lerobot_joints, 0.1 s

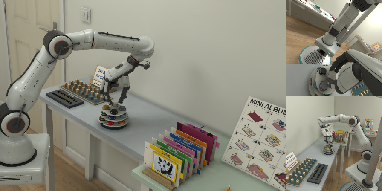R joints -20 27 74 -52 152 134, 496 180 929, 0 0 -100, -100 -6 0, 33, tips 23 39 176, 34 92 179, 9 94 178, -14 61 79, -31 60 72. Torso joints 341. Base. Camera 332 -1245 1595, 19 90 -40, 98 -17 8
{"j1.pos": -20.2, "j2.pos": 26.5, "j3.pos": 74.4, "j4.pos": -52.4, "j5.pos": 151.9, "j6.pos": 134.4, "grip.pos": 24, "thumb_x.pos": 22.5, "thumb_y.pos": 38.7, "thumb_z.pos": 176.4, "index_x.pos": 34.3, "index_y.pos": 91.7, "index_z.pos": 178.9, "middle_x.pos": 9.0, "middle_y.pos": 94.0, "middle_z.pos": 178.4, "ring_x.pos": -14.2, "ring_y.pos": 60.7, "ring_z.pos": 79.3, "little_x.pos": -31.4, "little_y.pos": 59.7, "little_z.pos": 72.1, "t1.pos": 341.4, "forward.pos": 0.0, "left.pos": 0.0, "turn_left.pos": 0.0}

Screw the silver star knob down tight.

{"j1.pos": -24.7, "j2.pos": 27.0, "j3.pos": 73.9, "j4.pos": -67.2, "j5.pos": 157.1, "j6.pos": 113.8, "grip.pos": 34, "thumb_x.pos": 21.5, "thumb_y.pos": 33.7, "thumb_z.pos": 176.4, "index_x.pos": 33.8, "index_y.pos": 101.0, "index_z.pos": 177.8, "middle_x.pos": 9.0, "middle_y.pos": 100.1, "middle_z.pos": 178.4, "ring_x.pos": -14.2, "ring_y.pos": 59.7, "ring_z.pos": 84.3, "little_x.pos": -31.4, "little_y.pos": 57.7, "little_z.pos": 77.1, "t1.pos": 341.4, "forward.pos": -0.1, "left.pos": -0.1, "turn_left.pos": 0.0}
